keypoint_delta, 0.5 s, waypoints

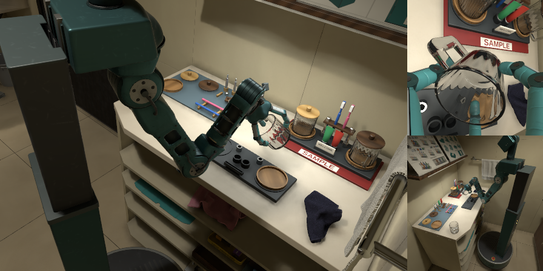R 286 695 901, 61 79 10, 39 -19 -90, 86, tips 0 -52 152, 44 25 153, -45 26 152. Base. Camera 821, 5 63 77, 100 -8 0

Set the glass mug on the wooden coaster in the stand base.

R516529482551478457557399542t500515499i477490495m525489495 B500500500
